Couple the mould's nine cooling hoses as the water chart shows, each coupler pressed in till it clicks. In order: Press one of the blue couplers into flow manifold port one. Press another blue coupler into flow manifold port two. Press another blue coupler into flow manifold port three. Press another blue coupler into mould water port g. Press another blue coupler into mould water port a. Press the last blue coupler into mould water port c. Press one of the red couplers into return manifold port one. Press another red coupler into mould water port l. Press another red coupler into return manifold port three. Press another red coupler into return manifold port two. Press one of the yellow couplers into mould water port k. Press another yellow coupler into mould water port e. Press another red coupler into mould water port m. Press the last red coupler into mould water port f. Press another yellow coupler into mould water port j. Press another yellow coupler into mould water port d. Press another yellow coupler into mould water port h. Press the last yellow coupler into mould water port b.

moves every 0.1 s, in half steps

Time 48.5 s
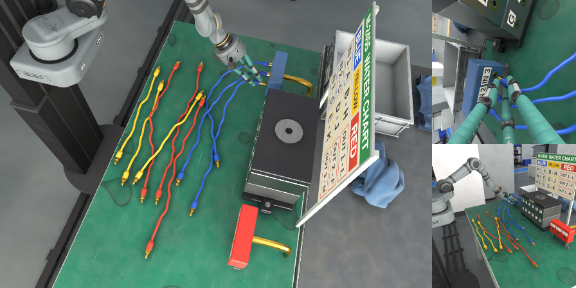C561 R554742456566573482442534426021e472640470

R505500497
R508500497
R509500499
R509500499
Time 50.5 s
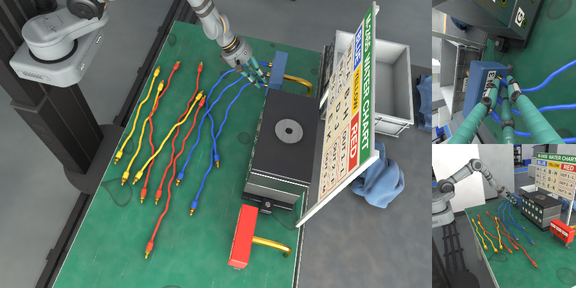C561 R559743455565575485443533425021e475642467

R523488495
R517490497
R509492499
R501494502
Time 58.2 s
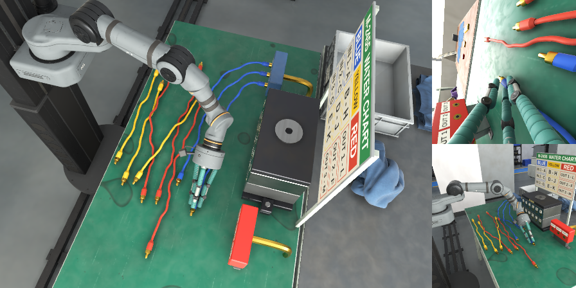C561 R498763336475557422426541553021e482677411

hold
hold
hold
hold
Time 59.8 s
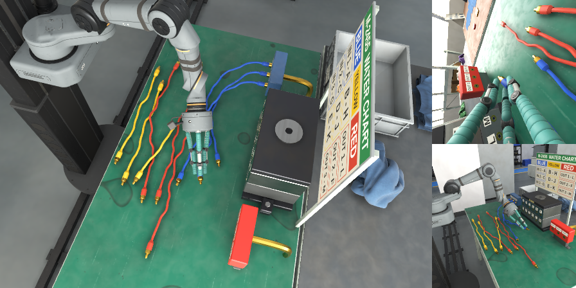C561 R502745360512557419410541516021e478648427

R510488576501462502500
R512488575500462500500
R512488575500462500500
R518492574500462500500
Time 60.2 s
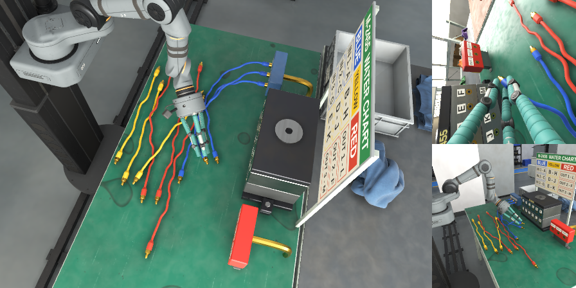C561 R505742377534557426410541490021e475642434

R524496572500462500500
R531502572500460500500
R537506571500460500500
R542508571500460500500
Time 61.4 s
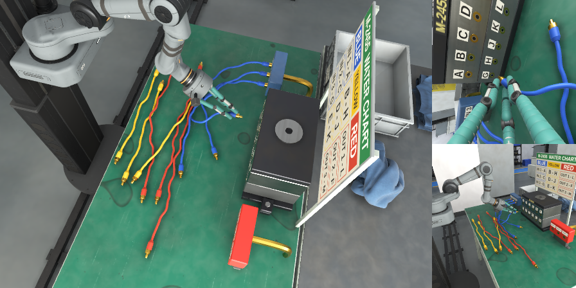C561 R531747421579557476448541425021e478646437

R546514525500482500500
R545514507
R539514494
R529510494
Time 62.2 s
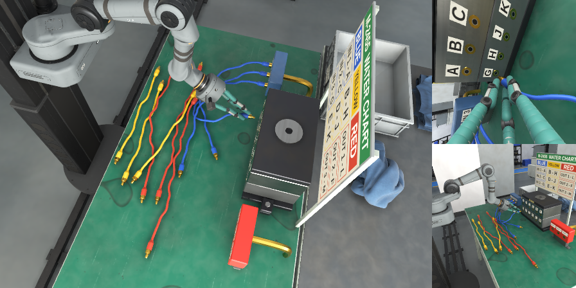C561 R542751422580557481452541422021e481650437

hold
hold
hold
hold
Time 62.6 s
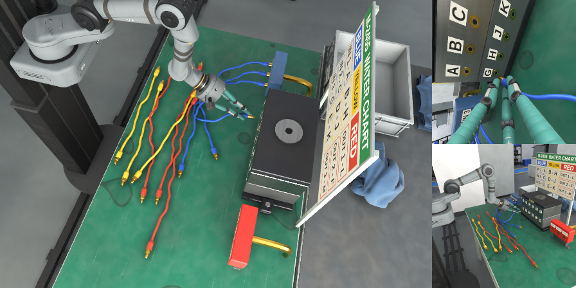C561 R542751422580557481452541422021e481650437

hold
R503500498
R510500496
R516500495501500502500
R517498494
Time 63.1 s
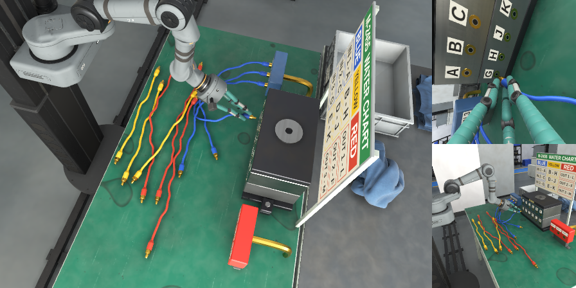C561 R544751422580558481452541423021e482650437

R517498494
R513498494500502500500
R512498497
R512498500
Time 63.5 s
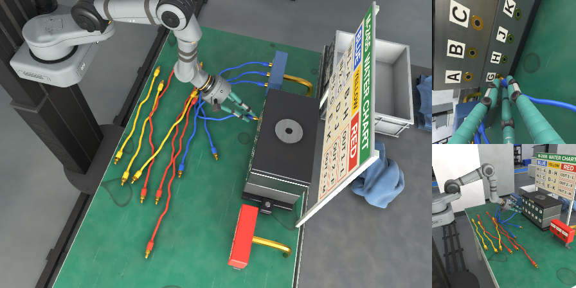C561 R547750420579558480451541423021e482649437

R511498498
hold
R508500497
hold
hold
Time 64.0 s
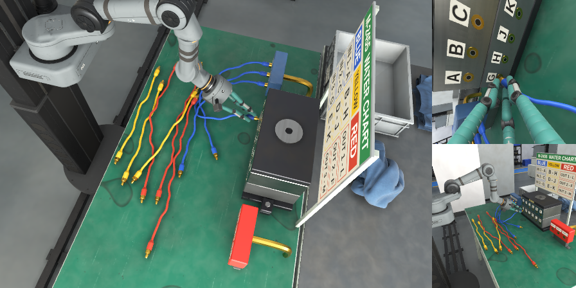C561 R548750420579558480451541423021e482649437

R512498497
R518498496502498499500
R525498494501496497500
R525496494
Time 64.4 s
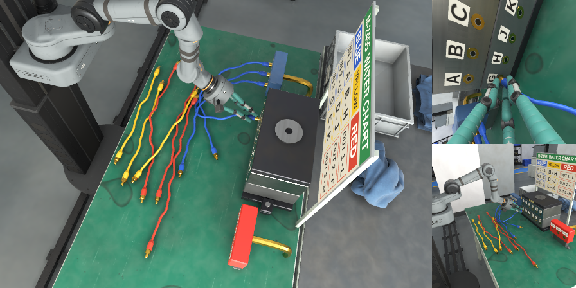C561 R549750420579559482451541423021e482649436

R529496494498498497500
R533496493
R530496495
R527492495
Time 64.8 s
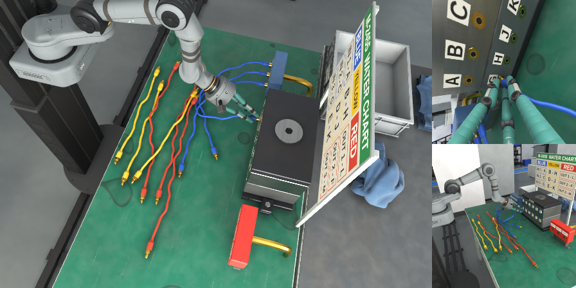C561 R550751420578560482451540423021e482649436

R527490495
R526490496
R519492497
R511494498
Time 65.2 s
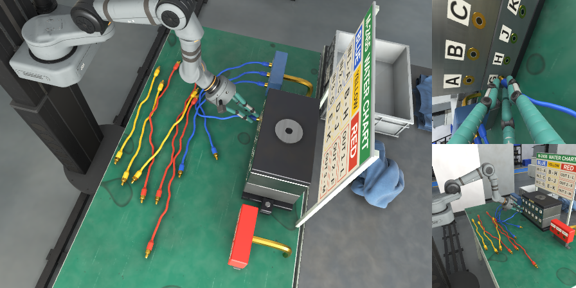C561 R550751420578560482451540423021e482649436

R503496501
R497498502
R495498503
hold
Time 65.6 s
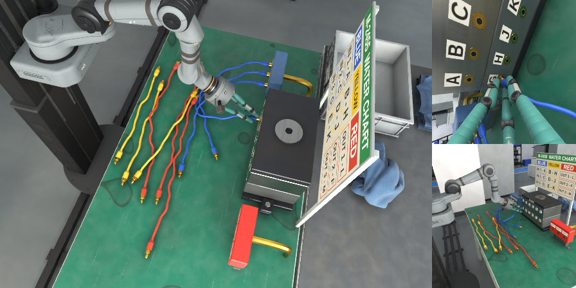C561 R550751420580558482452541422021e482650436

hold
R495498503500500500515
hold
hold
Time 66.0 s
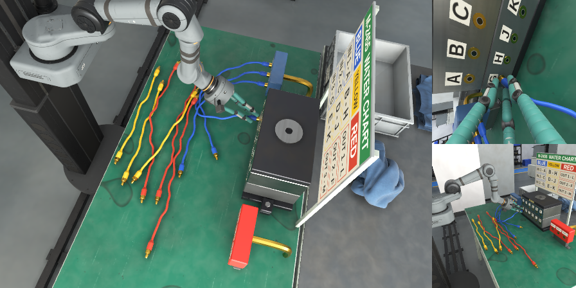C561 R550750420580558482452541422029e482650436

hold
R501500497
hold
R497498499
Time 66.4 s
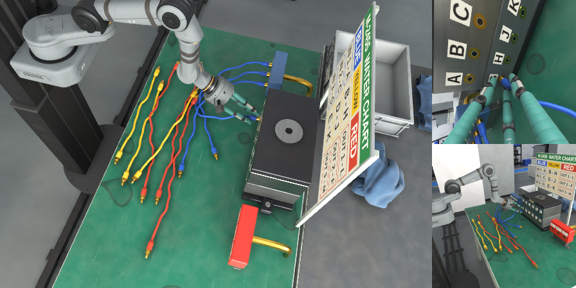C561 R550750420580558482452541422036e482650436

R494494501
R484484505
R473472505
R461464506
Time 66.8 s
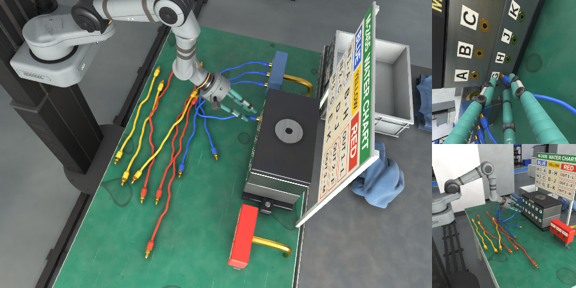C561 R546747421580558482452541422036e481646436

R452462506500504500500
R450468503499512498497
R453480496499522498500
R459492491500530500500
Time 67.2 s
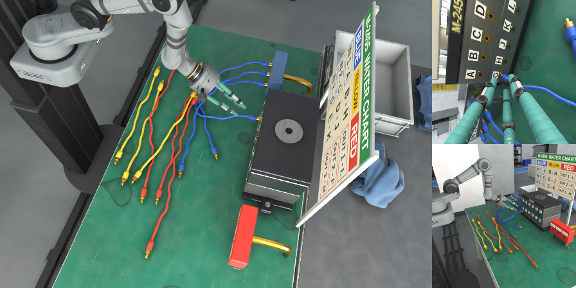C561 R535740421577557473444541428033e477639440

R462502484500536500500
R464508480500538500500
R464510480500540500500
R464510480498540501500
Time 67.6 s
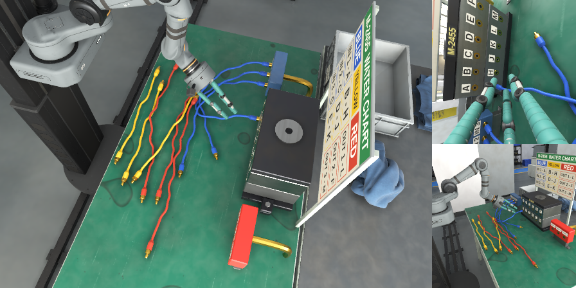C561 R527741417567557453427542446033e476640450

R464512480498540501500
R465514482500540500500
R465516482500540500500
R462518481498540501500
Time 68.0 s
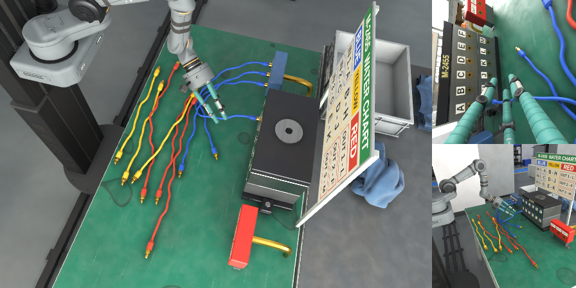C561 R519744412551557436415542469033e477643459

R465522482498540501500
R466526484500538500500
R469532484500534500500
R475532487500528500500
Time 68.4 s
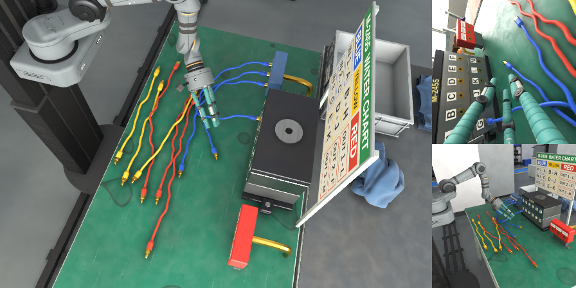C561 R512750408533557425409541492033e479649464

R483528492500520500500
R490518495500510500500
R494508499500504500500
R497500499
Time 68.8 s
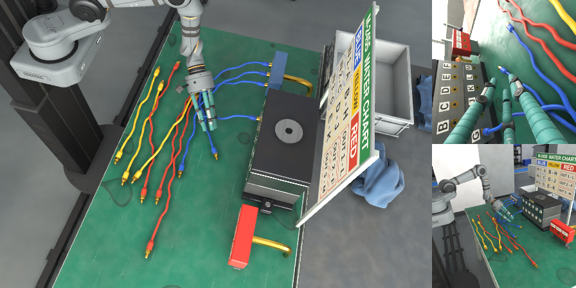C561 R510753407527557422409542499033e481653465

hold
hold
hold
R503502493
R507504484
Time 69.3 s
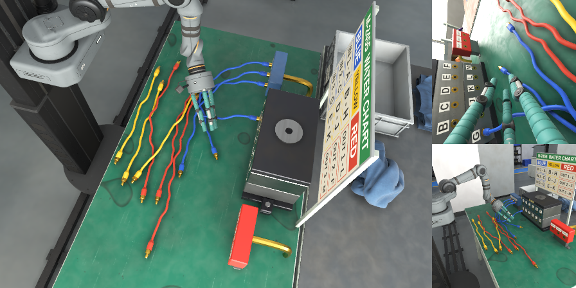C561 R511753406527557423409542499033e481653465

R508508471501502502500
R511510460
R512514452500502500500
R513514449500504500500
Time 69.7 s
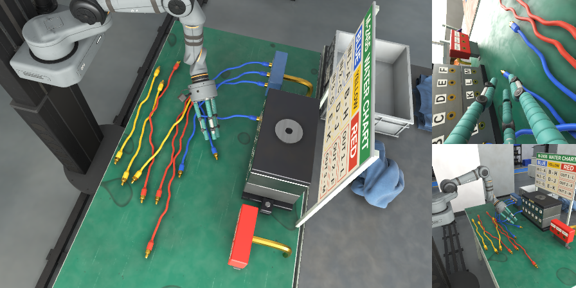C561 R513755399525557422409541500033e482655458

R513516454
R512520462
R506524472500500500500
R504524483
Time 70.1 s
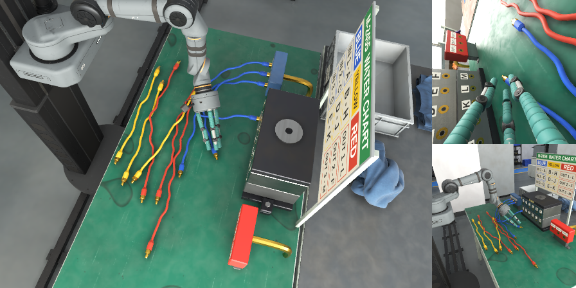C561 R515760390524557422409541502033e484660451

R503522493
R501518497
R502512499
R500510500500500500490
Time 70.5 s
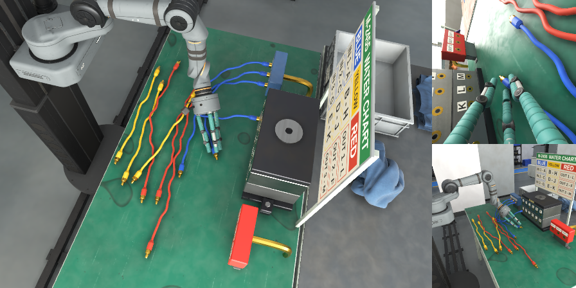C561 R515763389524557421409541502033e485663450

R500512500502500499490
R500512500502500499490
R502510499502500499490
R506506499502498499487
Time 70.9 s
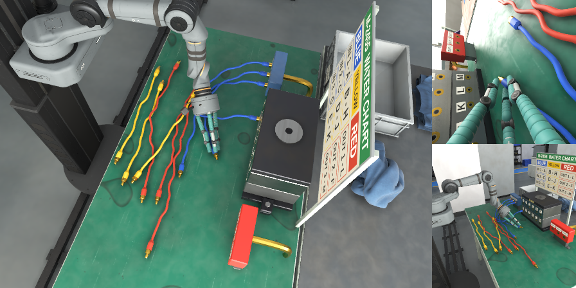C561 R515763389524557421409541502022e485664450

hold
R502506499502500499500
hold
hold
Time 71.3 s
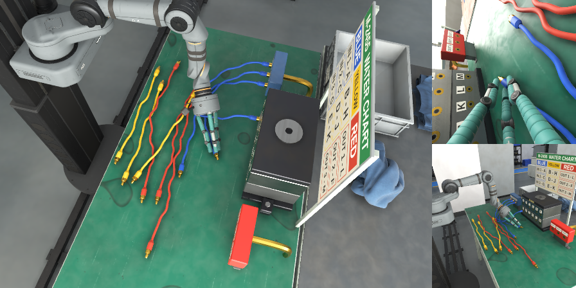C561 R515763389524557421409541502021e485664450

hold
R502498499
R503486501
R502464503500496500500
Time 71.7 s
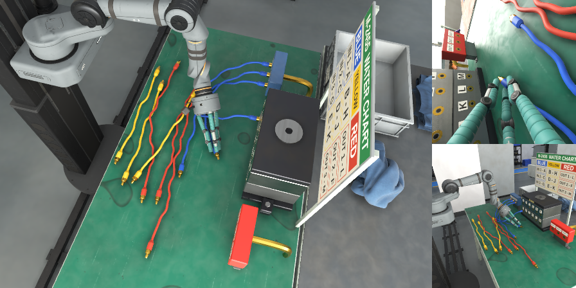C561 R516761389525557422409541501021e485663450

R505446511500490500500
R509436522500482500500
R515436531498474501500e472436513
R519446538498468501500e471448511
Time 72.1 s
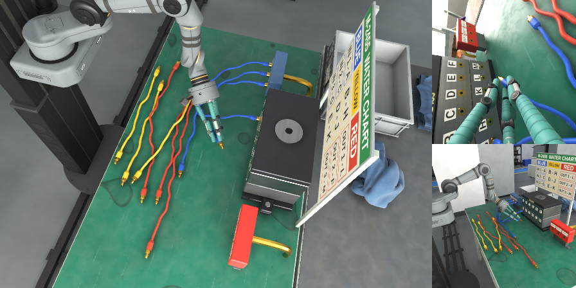C561 R518748395537557427410541487021e481650451

R520456539500464500500
R521464541500462500500
R521470541500462500500
R522470543500462500500
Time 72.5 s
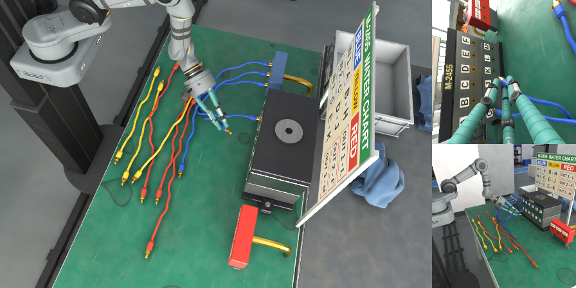C561 R522740404556557440417541462021e476641451

R523470544500462500500
R522470543500462500500
R521470541500460500500
R521470541502460499500
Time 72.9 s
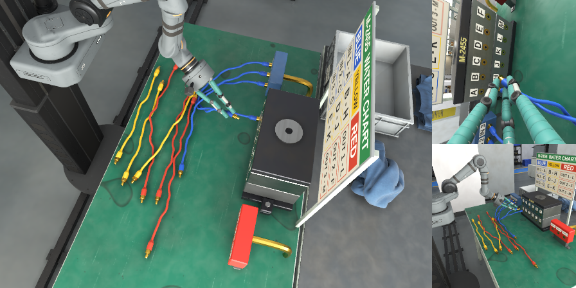C561 R527734414570557458431541440021e472634447

R523470540502462499500
R524472539500464500500
R527476535500466500500
R534486524500474500500
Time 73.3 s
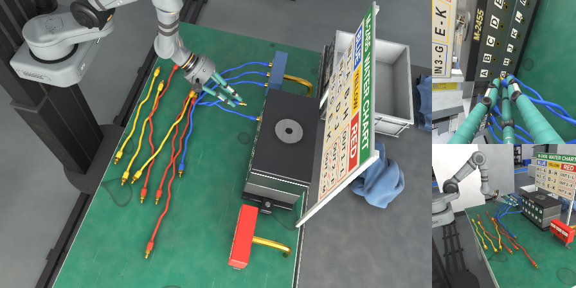C561 R532728422579557477448541425021e469628442

R539498509500482500500
R542506500
R539512494
R529510494
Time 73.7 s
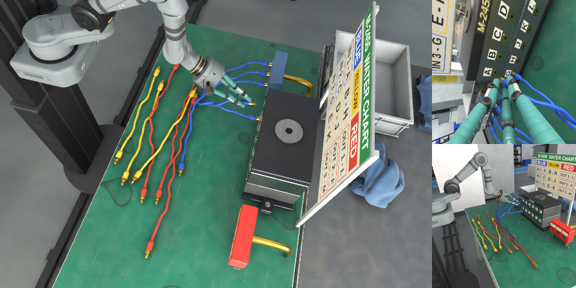C561 R541730422580557481452541422021e471629439

R518506496
R508502497
hold
hold
R504498500
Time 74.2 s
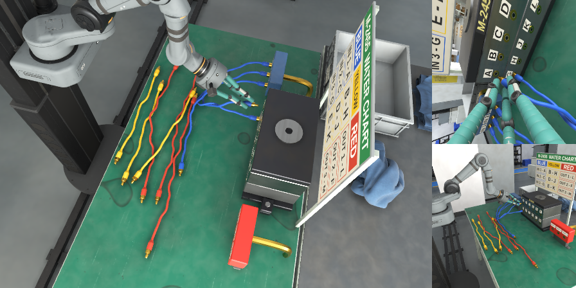C561 R542730422580557481452541422021e472631439

R511498498503502501500
R517500497
R518500496501502502500
R516500495
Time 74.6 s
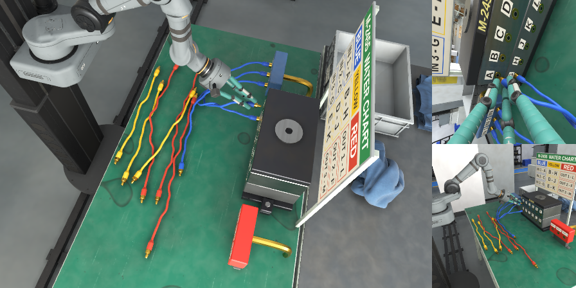C561 R545730421579558481451541423021e473631439

R514498496500502500500
R513498499
R512500500
R511498498
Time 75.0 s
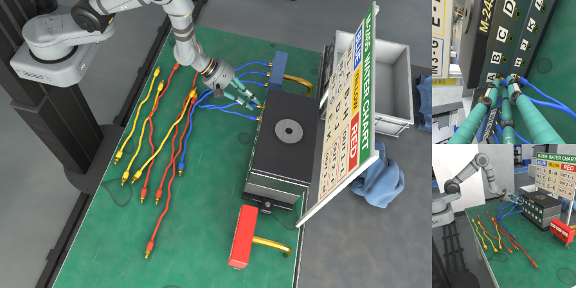C561 R548730420579558480450541424021e473631440

R511498498
hold
hold
R515498498499498498500
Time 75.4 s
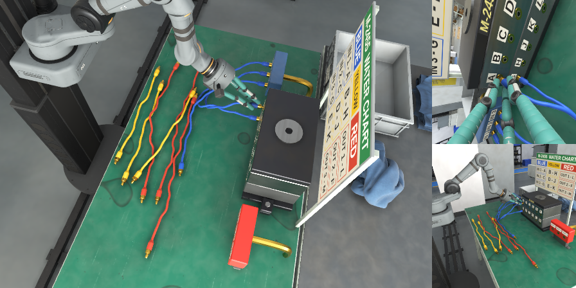C561 R548730420578559480450541424021e473631440

R521498496499496498500
R523498495
R526496496500496496500
R530496495
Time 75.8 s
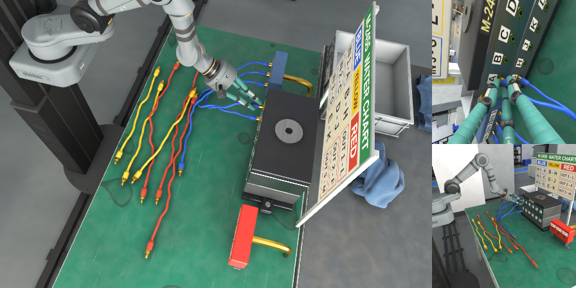C561 R549730420578560482451541423021e474631439

R535496495
R530494495
hold
R527490495
